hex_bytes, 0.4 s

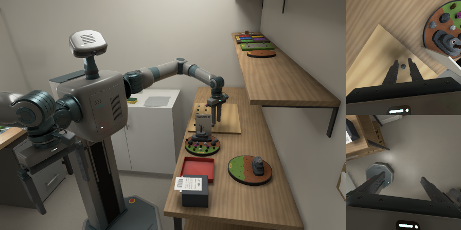R -332 458 481, 0 100 0, -55 0 -83, 128. L 239 709 1319, 1 100 0, -79 0 -61, 35. Base. Camera 780, -3 44 90, 100 6 0

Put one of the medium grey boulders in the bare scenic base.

80080080080080080000069E7D28B47EF7F67DEBAB800800800
